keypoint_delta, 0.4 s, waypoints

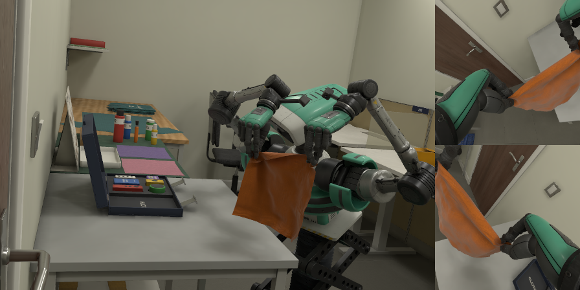R 135 273 1347, -4 100 -7, -57 -8 -82, 0, tips 15 36 125, 25 48 125, 7 49 126, -10 43 56, -22 41 51. L 269 241 1198, -7 100 -4, 86 8 50, 0, tips 14 -38 125, 24 -47 125, 5 -47 125, -10 -43 56, -22 -42 51. Base. Camera 541, 2 19 98, 99 -12 0

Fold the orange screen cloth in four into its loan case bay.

R500500500t502516495i497494497m499493497r500500500l501499500 L499499501t503485495i498505498m500506497r500500500l500500500 B493487427
